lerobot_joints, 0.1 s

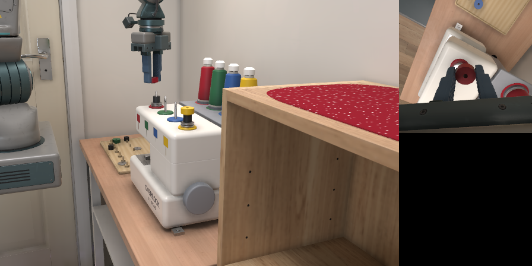R joints 72 5 67 120 -6 58 -127, 427 -53 1001, 1 0 -100, 83 56 1, 29. Torso joints 449. Camera 114 -1116 1160, 38 88 -27, 92 -39 2
{"j1.pos": 72.1, "j2.pos": 5.3, "j3.pos": 66.7, "j4.pos": 119.8, "j5.pos": -5.5, "j6.pos": 57.8, "j7.pos": -126.6, "grip.pos": 26, "t1.pos": 449.2}

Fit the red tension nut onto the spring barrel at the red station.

{"j1.pos": 76.6, "j2.pos": 8.4, "j3.pos": 69.7, "j4.pos": 118.8, "j5.pos": -9.6, "j6.pos": 58.2, "j7.pos": -142.3, "grip.pos": 1, "t1.pos": 449.5}
